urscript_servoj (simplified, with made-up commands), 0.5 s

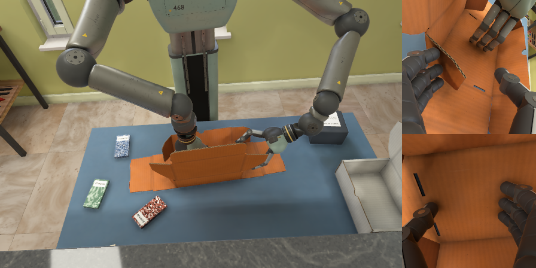R joints 78 24 -109 97 -67 -14 75, 456 -88 19, 0 2 -100, 6 100 2, 83, tips 0 -52 145, 23 49 146, 0 48 147, -23 49 147. L joints 53 52 -86 88 -32 33 152, 490 100 77, -2 -88 -47, -88 -20 42, 70, tips 0 45 145, 23 -46 146, 0 -43 146, -23 -43 147. Torso joints 804. Base. Camera 1023 -93 858, -64 5 -77, 15 99 -6
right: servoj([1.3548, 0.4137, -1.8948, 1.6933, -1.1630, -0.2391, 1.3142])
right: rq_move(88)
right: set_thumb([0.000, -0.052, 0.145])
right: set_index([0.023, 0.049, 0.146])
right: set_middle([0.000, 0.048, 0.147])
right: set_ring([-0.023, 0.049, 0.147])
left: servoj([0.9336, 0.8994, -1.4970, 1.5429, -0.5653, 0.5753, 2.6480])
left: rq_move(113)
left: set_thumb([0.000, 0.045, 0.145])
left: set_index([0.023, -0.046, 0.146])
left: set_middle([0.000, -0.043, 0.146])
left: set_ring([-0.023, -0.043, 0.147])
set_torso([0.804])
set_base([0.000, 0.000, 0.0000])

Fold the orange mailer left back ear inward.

right: servoj([1.3367, 0.4034, -1.9048, 1.6611, -1.1498, -0.2352, 1.3003])
right: rq_move(118)
right: set_thumb([0.000, -0.043, 0.145])
right: set_index([0.023, 0.048, 0.146])
right: set_middle([0.000, 0.049, 0.147])
right: set_ring([-0.023, 0.048, 0.148])
left: servoj([0.8976, 0.8907, -1.4756, 1.5843, -0.5556, 0.5287, 2.6526])
left: rq_move(93)
left: set_thumb([0.000, 0.051, 0.145])
left: set_index([0.023, -0.049, 0.147])
left: set_middle([0.000, -0.049, 0.146])
left: set_ring([-0.023, -0.049, 0.147])
set_torso([0.803])
set_base([0.000, 0.000, 0.0001])
